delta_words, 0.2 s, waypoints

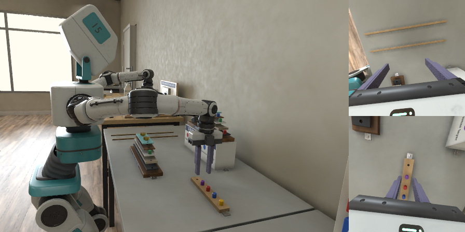R 133 402 896, 0 100 0, 95 0 33, 39. L -164 299 1510, 0 100 0, 94 0 33, 128. Base. Camera 477, 1 20 98, 100 -4 0

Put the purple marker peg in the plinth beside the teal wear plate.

R down 17 away 1 tipaway 0 L right 0 B500500500
